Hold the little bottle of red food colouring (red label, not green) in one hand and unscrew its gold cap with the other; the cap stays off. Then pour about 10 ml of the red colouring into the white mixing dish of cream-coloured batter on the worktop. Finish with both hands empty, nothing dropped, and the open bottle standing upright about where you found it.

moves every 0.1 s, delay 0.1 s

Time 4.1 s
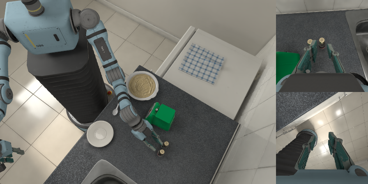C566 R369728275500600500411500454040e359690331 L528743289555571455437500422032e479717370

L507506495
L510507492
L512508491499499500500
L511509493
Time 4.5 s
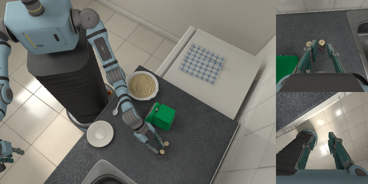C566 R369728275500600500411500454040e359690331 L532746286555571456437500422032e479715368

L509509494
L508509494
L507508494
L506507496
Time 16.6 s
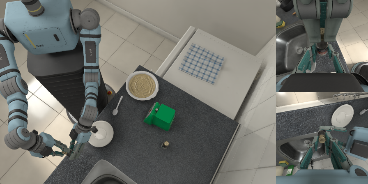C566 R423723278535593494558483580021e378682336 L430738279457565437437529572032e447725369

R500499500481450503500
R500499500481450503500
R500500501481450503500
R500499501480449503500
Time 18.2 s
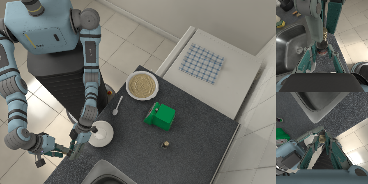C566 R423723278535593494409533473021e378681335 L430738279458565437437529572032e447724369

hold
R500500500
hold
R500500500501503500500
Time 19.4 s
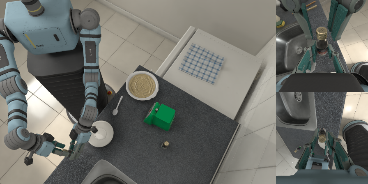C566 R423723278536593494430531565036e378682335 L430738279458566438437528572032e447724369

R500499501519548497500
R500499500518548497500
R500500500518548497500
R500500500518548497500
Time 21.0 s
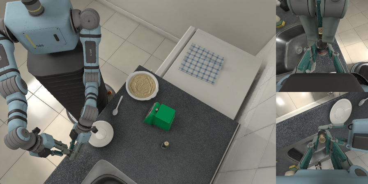C566 R423723278535593494577474558021e378682335 L430738279457565438437528572032e447724369

hold
R500500501499498500500
R500500501494486501500
R500500501490472501500
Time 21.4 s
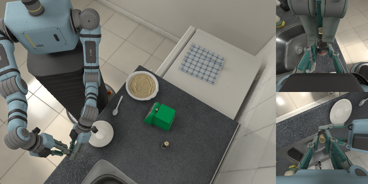C566 R423723278535593494576475559020e378682335 L430738279457565438437528572032e447724369

R500500500486462502500 L500499500500499500500
R500499500483455503500
R500499501481451503500
R500500501481451503500
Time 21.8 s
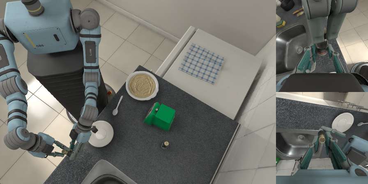C566 R423723278536593494536492593020e378681335 L430738279458565437436528572032e447725370

R500500501482452503500
R500500501482451503500
R500500500481452503500
R500500500481452503500
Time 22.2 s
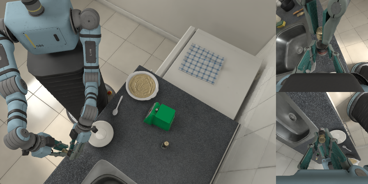C566 R423723278536593494472516595020e378681335 L430738279458565437437529572032e447725370

R500500501482451503500 L499500500
R500500501481451503500
R500500501481452502500
R500500500483453502500
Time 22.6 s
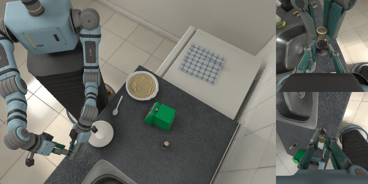C566 R423723278535593495417534545020e378681335 L430738279458565437437529572032e447725370

R500500500486462502500
R500500500490474502500 L500499500
R499498501494487501500
R499497501
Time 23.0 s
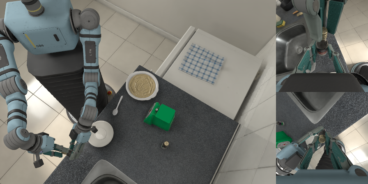C566 R423723278536593494408534481020e378681335 L430738279458565437436528572032e447725370

R499498501
hold
hold
hold
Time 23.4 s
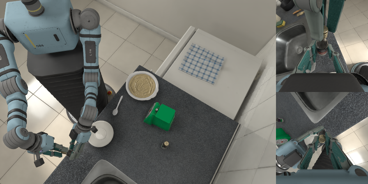C566 R423722279535593494409533473020e378682335 L430738279458565437436528572032e447725370

R499497500 L501501500
R498495501 L501503500
R498494501 L503505501
R497494501 L506506502500499499500
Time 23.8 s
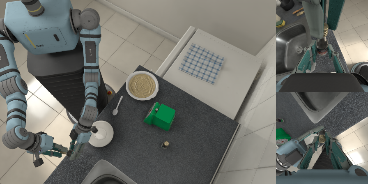C566 R422721278535593494409533473020e378682335 L430739278458565437436528572032e447725370

R497494501 L516505506500496498500
R498496501 L527504512499492496500
R500506501501503500500 L537504517499489495500
R501517501502507500500 L544503521499487494500
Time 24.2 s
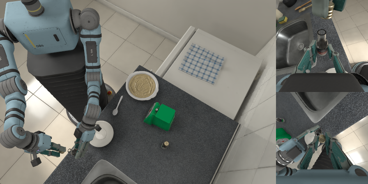C566 R421719279535593494409533473020e378682335 L437741281464566434433530568032e449728373

R502529501503512500500 L545503523499486493500
R502538502503515500500 L545503524500485493500
R502541503503516500500 L544503525500485493500
R501542504503517500500 L544503527499484492500
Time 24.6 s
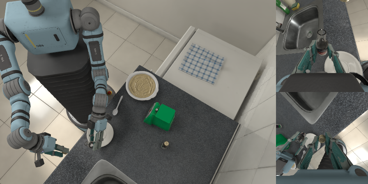C566 R422728279535594493407534487020e378689337 L454742289481567428425537555032e456734383

R500542507503517500500 L543503529499483492500
R500541509502517500500 L542502530499483492500
R500538508502516500500 L540502532499483492500
R501536508502514500500 L540502535500483492500
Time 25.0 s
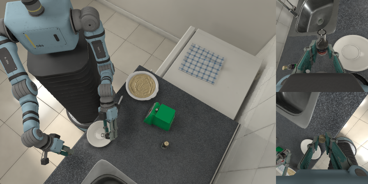C566 R422748282532594489407534515020e379701343 L475743302508566425418547533032e463739395

R502530505501509500500 L537502535500483492500
R504525502500504500500 L535503535499482492500
R504521499 L533502537499482491500
R504517498 L532501539500482491500
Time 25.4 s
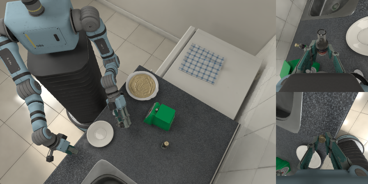C566 R423762284530594487410533529020e380706346 L491744318533563429418556512032e469741408

R502512499 L530501540500482491500
R501507499 L528501541499481491500
R501504500 L525500543499482492500
R501503499 L523500544499482492500
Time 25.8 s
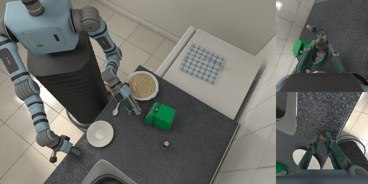C566 R424768283530594487410533529020e380703344 L504745334557556440425566491032e471741422

R500501500 L520500545499481491500
L518500546499481491500
L516501546500482491500
L515500547500482491500
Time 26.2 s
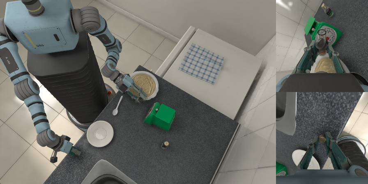C566 R424769283531594486410533528020e379703343 L513745354576547455438573472032e471740435

L512500549499481492500
L509499550499481492500
L507499551499481491500
L505499551500482491500
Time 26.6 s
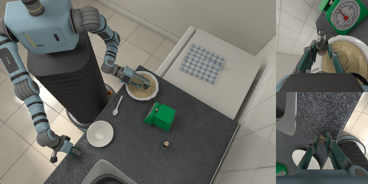C566 R424769283530594486410533528020e380703343 L518745374589538475455578457032e468737447

L503499541500485493500
L501500530500489495500
L500500516500493497500
L500500506500497499500
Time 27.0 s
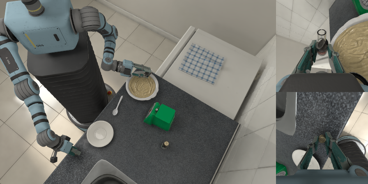C566 R424769283530594486410533528020e380703343 L520744391596528494473582449032e464734455

hold
hold
hold
hold
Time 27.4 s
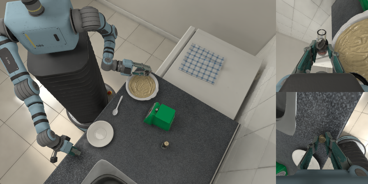C566 R424769283530594487410533528020e380703343 L520744393596527496475582448032e464734455

hold
hold
hold
hold
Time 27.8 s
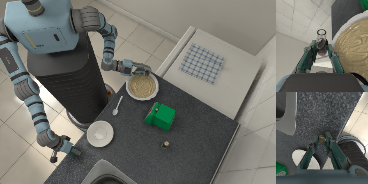C566 R424769283530594486410533528020e380703343 L520744393596528496475582448032e464734455

R500501500500500500516 L500501501503500498500
L500502501507500496500
L501503501511500495500
L501503502513500494500
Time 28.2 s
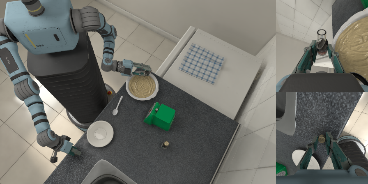C566 R424769283530594486410533528030e380703343 L520745393597525497477585452032e462734455

L500504502514500493500
R499499500 L500504502514500493500
R499495500 L500503501512500494500
R498489500 L499501501509500495500
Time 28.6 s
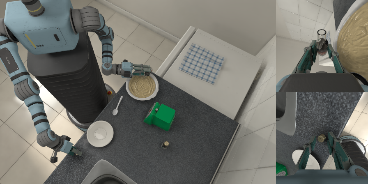C566 R424769283530594487410533529037e380703343 L521747394599515502487595471032e458736453

R496482502 L499500500508500496500
R495475503501500499500 L500500500508500496500
R494468503503499497500 L500499500507500497500
R494465502506498494500 L500497500505501498500
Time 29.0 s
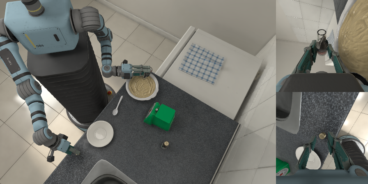C566 R423761284531594486410534529037e379707346 L521747394600507503494598484032e456737452

R495469502507498494500 L499497500504501498500
R496475501506498495500 L499498500503500498500
R498485501504498496500 L500498500503499498500
L500499501503500498500
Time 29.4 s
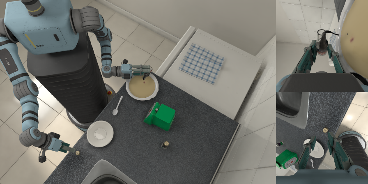C566 R421748285539592494413539529037e377705343 L520746394600504503497599490032e456737452

L500499501502500499500
L500499500501500499500
hold
L500499500
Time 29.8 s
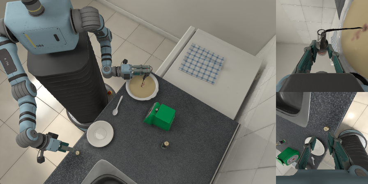C566 R421747285540591496413540529037e376704342 L521746394600502503498600493032e456737451

L500499500501500500500
hold
hold
hold
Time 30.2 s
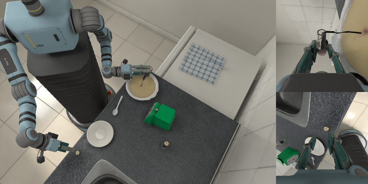C566 R420747285540591496413540529037e376704342 L521746394600501503499600494032e456737451

hold
hold
hold
hold
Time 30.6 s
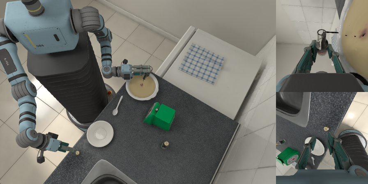C566 R421747285540591496413540529037e376704342 L521746394600501503499600495032e456737451

hold
hold
hold
hold
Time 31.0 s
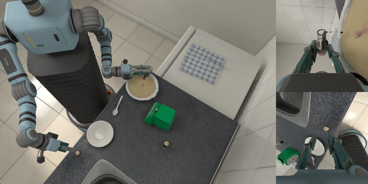C566 R421747285540591496413540529037e376704342 L521746394600501503499600495032e456737451

hold
hold
L500502501496500502500
L500503501492500504500
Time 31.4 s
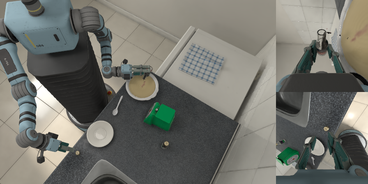C566 R421747285540591496413540529037e376704342 L521746394600501503499600495032e456737451

L499502500489500506500
L499502500486500507500
L500500500486500507500
L500498499489500505500
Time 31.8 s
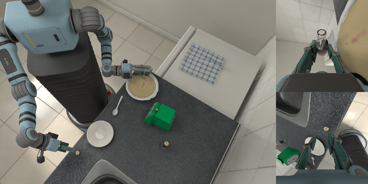C566 R421747285540591496413540529037e376704342 L521747394599510502490597479032e457736453

L500498499494500503500
hold
hold
hold
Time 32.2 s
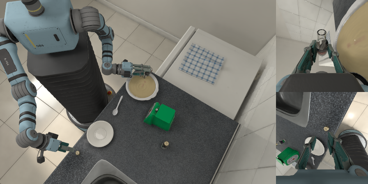C566 R421747285540591496413540529037e376704342 L521746394599516501485594469032e459736453

hold
hold
hold
hold
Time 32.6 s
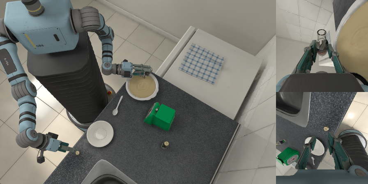C566 R421747285540591496413540529037e376704342 L521746394599516501485594469032e459736453

hold
hold
hold
hold
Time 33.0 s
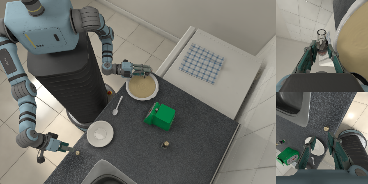C566 R421747285540591496413540529037e376704342 L521746394599516501485594469032e459736453

hold
hold
hold
hold
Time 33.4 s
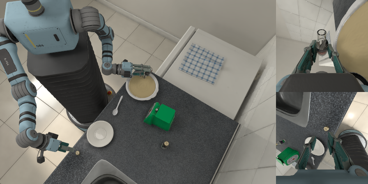C566 R421747285540591496413540529037e376704342 L521746394599516501485594469032e459736453

hold
hold
hold
hold
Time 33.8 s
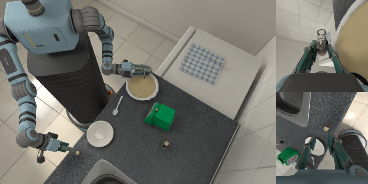C566 R421747285540591496413540529037e376704342 L521746394599516501485594469032e459736453

hold
hold
hold
hold
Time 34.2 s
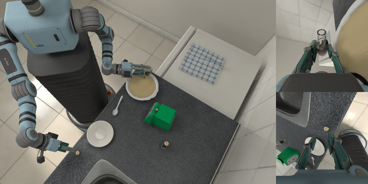C566 R421747285540591496413540529037e376704342 L521746394599516501485594469032e459736453

hold
L499499500496500502500
L499498499492500504500
L499496498489500505500
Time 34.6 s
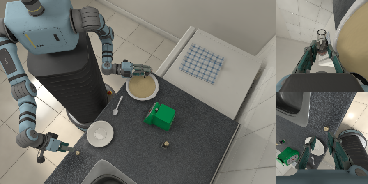C566 R421747285540591496413540529037e376704342 L520746394599517501484593467032e459735454

L500493495487500507500
L501490486487500507500
L503487476488501506500
L505484465491502505500
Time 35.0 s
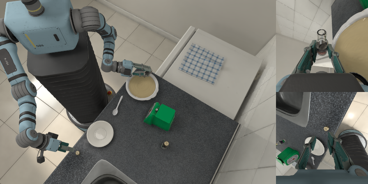C566 R420746285540591496413540529037e376704342 L520744391596527497475584451032e464735453

L506482457493503505500
L506482453493503505500
L506482453493504505500
L506483452493505505500
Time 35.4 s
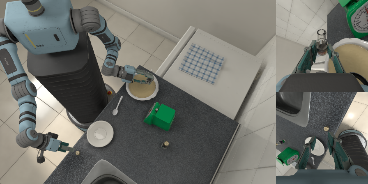C566 R421747285540591496413540529037e376704342 L523737374594534491467575442032e470740435

L506484452492505505500
L506486452492505506500
L505488451492505506500
L504491450491505506500
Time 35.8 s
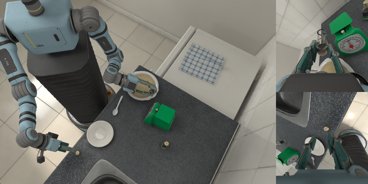C566 R421747285540591496413540529037e376704342 L525731356590539483460567437032e474740413

L504494449490505507500
L504497449490506507500
L503500449489507508500
L502505451488507508500
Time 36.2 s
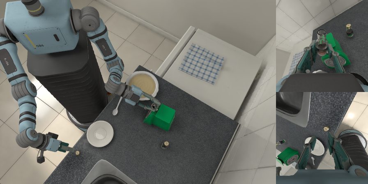C566 R420747284540591496413540529037e376704342 L527727331584546472449553432032e475736396

L502510452488507508500
L501516453488507509500
L500521455487507510500
L498527459487507510500
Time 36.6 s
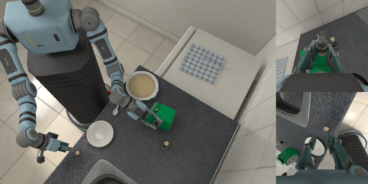C566 R421747285540591496413540529037e376704342 L529730312577550460440537429032e476731386

L497532464487507509500
L497537469488507509500
L497540473489507509500
L500538476491505507500
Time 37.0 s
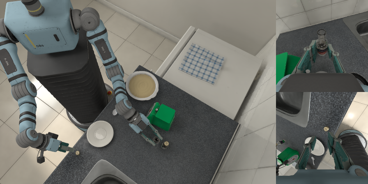C566 R421747285540591496413540529037e376704342 L528745293565551444429513430032e476729382

L505534479493504505500
L509528482496503503500
L511522485
L509518489
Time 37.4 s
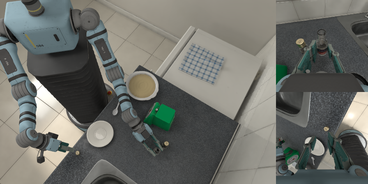C566 R421747285540591496413540529037e376704342 L530758284558550436426501433032e477724377

L504516494
L500513499501500501500
L499509501
L499506501
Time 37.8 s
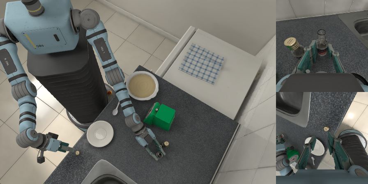C566 R421747284540591496413540529037e376704342 L534765279558549435425500434032e478717369

L499504500
hold
hold
hold
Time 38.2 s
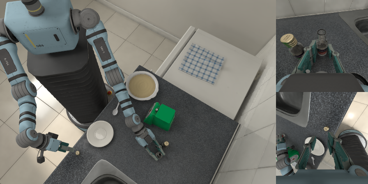C566 R421747285540591496413540529037e376704342 L534767280557550435425500434032e478716368

hold
L500500501500500500514
hold
hold
